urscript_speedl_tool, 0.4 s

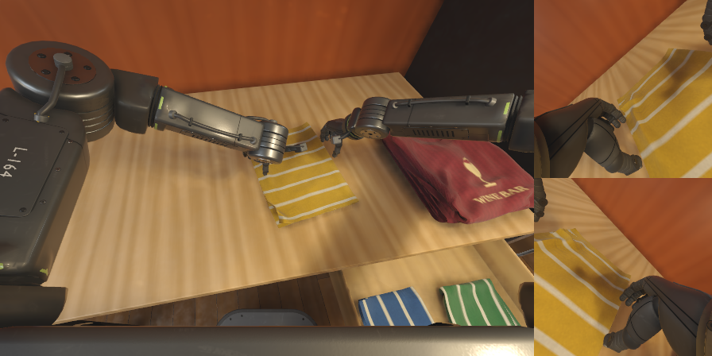R 185 486 462, 0 100 0, -31 0 95, 53, tips 12 6 105, 18 72 105, 3 72 105, -11 73 102, -23 75 92. L -17 485 396, 0 100 0, 33 0 -95, 53, tips 12 -7 104, 18 -73 105, 3 -73 105, -11 -72 103, -23 -75 92. Base. Head 0 54. Camera 1326, 0 82 58, 100 0 0

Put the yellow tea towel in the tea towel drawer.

speedl(in_tool([-0.004, 0.000, 0.010, 0.00, 0.00, 0.00]), a=5) # right
rq_move(86) # right
set_thumb([0.000, 0.000, 0.000]) # right
set_index([0.000, 0.000, 0.000]) # right
set_middle([0.000, 0.000, 0.000]) # right
set_ring([0.000, 0.000, 0.000]) # right
set_little([0.000, 0.000, 0.000]) # right
speedl(in_tool([0.002, 0.005, 0.010, 0.00, 0.00, 0.00]), a=5) # left
rq_move(86) # left
set_thumb([0.000, 0.000, 0.000]) # left
set_index([0.000, 0.000, 0.000]) # left
set_middle([0.000, 0.000, 0.000]) # left
set_ring([0.000, 0.000, 0.000]) # left
set_little([0.000, 0.000, 0.000]) # left
set_base([0.000, 0.000, 0.000])
set_head([0.00, 0.00])
